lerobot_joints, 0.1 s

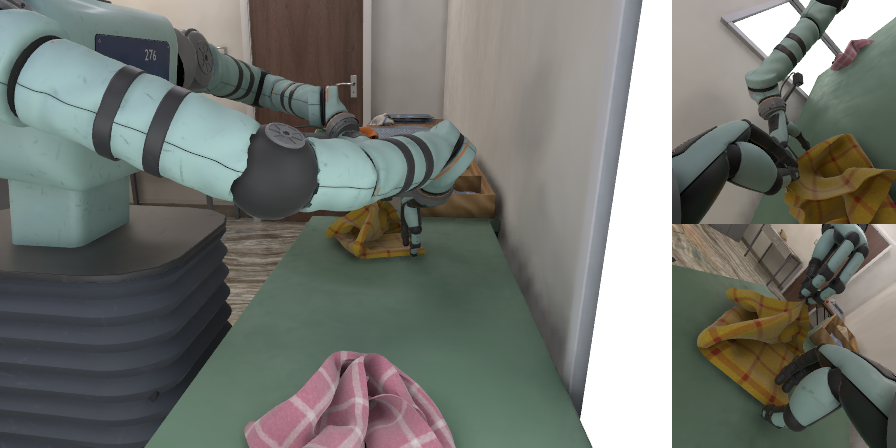R joints 74 11 -59 60 112 -72 -33, 487 138 18, -2 8 -100, -21 97 8, 26, tips 13 20 104, 18 59 105, 4 59 105. L joints 15 81 -21 136 68 -35 24, 408 207 96, 24 -24 -94, -66 67 -34, 0, tips 14 -36 103, 18 -43 104, 4 -44 105. Torso joints 224. Base. Camera 489 -668 297, -15 95 -29, 99 15 -1
{"right_j1.pos": 74.0, "right_j2.pos": 10.5, "right_j3.pos": -58.6, "right_j4.pos": 59.7, "right_j5.pos": 112.2, "right_j6.pos": -71.7, "right_j7.pos": -32.8, "right_grip.pos": 32, "right_thumb_x.pos": 12.8, "right_thumb_y.pos": 20.2, "right_thumb_z.pos": 104.3, "right_index_x.pos": 17.7, "right_index_y.pos": 58.8, "right_index_z.pos": 105.4, "right_middle_x.pos": 3.7, "right_middle_y.pos": 58.5, "right_middle_z.pos": 105.0, "left_j1.pos": 14.9, "left_j2.pos": 80.6, "left_j3.pos": -21.5, "left_j4.pos": 135.6, "left_j5.pos": 68.2, "left_j6.pos": -34.5, "left_j7.pos": 24.0, "left_grip.pos": 0, "left_thumb_x.pos": 13.8, "left_thumb_y.pos": -35.8, "left_thumb_z.pos": 103.1, "left_index_x.pos": 17.7, "left_index_y.pos": -43.1, "left_index_z.pos": 104.0, "left_middle_x.pos": 3.9, "left_middle_y.pos": -43.9, "left_middle_z.pos": 104.5, "t1.pos": 223.6, "forward.pos": 0.0, "left.pos": 0.0, "turn_left.pos": 0.0}

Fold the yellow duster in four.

{"right_j1.pos": 73.6, "right_j2.pos": 10.4, "right_j3.pos": -58.7, "right_j4.pos": 59.7, "right_j5.pos": 111.8, "right_j6.pos": -71.4, "right_j7.pos": -33.1, "right_grip.pos": 33, "right_thumb_x.pos": 12.8, "right_thumb_y.pos": 19.3, "right_thumb_z.pos": 104.6, "right_index_x.pos": 17.7, "right_index_y.pos": 59.0, "right_index_z.pos": 105.4, "right_middle_x.pos": 3.7, "right_middle_y.pos": 58.5, "right_middle_z.pos": 105.1, "left_j1.pos": 14.9, "left_j2.pos": 80.6, "left_j3.pos": -21.5, "left_j4.pos": 135.6, "left_j5.pos": 68.2, "left_j6.pos": -34.5, "left_j7.pos": 24.0, "left_grip.pos": 0, "left_thumb_x.pos": 14.4, "left_thumb_y.pos": -43.7, "left_thumb_z.pos": 99.7, "left_index_x.pos": 17.1, "left_index_y.pos": -37.7, "left_index_z.pos": 101.7, "left_middle_x.pos": 3.6, "left_middle_y.pos": -41.6, "left_middle_z.pos": 103.4, "t1.pos": 223.6, "forward.pos": 0.0, "left.pos": -0.1, "turn_left.pos": 0.0}
